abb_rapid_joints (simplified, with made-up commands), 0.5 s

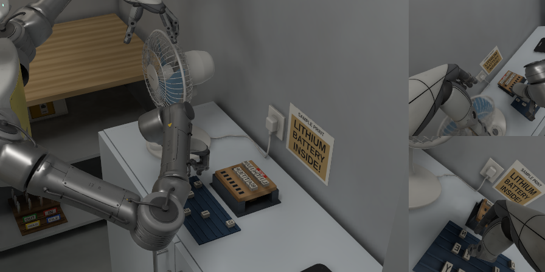R joints 59 30 -56 108 -144 86 -120, 559 33 878, 1 0 -100, 95 30 1, 14, tips 15 29 134, 16 72 136, 7 47 81, -11 44 71. L joints 103 69 -52 119 -89 101 -107, 465 144 1248, 0 0 -100, -100 0 0, 104, tips 9 10 133, 25 -112 135, 6 -113 135, -11 -113 131. Torso joints 699. Base. Camera 355 -1420 1990, 13 82 -56, 99 -16 1
T_ROB_R: MoveAbsJ [59.3,30.3,-56.0,108.3,-144.2,85.7,-120.5], v10, fine, tool0;
T_ROB_R: g_MoveTo 14.0;
T_ROB_R: Set_thumb [15.1,29.1,134.0];
T_ROB_R: Set_index [16.2,71.8,135.6];
T_ROB_R: Set_middle [7.0,46.9,80.5];
T_ROB_R: Set_ring [-10.7,43.8,71.0];
T_ROB_L: MoveAbsJ [102.6,68.5,-51.7,118.7,-89.4,100.7,-106.7], v10, fine, tool0;
T_ROB_L: g_MoveTo 103.7;
T_ROB_L: Set_thumb [8.8,9.9,133.1];
T_ROB_L: Set_index [24.9,-112.5,134.8];
T_ROB_L: Set_middle [6.5,-112.6,135.3];
T_ROB_L: Set_ring [-11.4,-113.3,131.3];
Set_torso [698.9];
Set_base [0.0,0.0,0.0];

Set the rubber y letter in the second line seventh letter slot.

T_ROB_R: MoveAbsJ [55.1,30.0,-59.9,116.1,-149.1,89.0,-115.3], v150, fine, tool0;
T_ROB_R: g_MoveTo 13.6;
T_ROB_R: Set_thumb [14.6,29.2,133.9];
T_ROB_R: Set_index [16.7,71.5,135.1];
T_ROB_R: Set_ring [-10.7,43.7,70.4];
T_ROB_L: MoveAbsJ [102.6,68.5,-51.7,118.6,-89.5,100.7,-106.8], v10, fine, tool0;
Set_base [0.2,0.0,0.0];
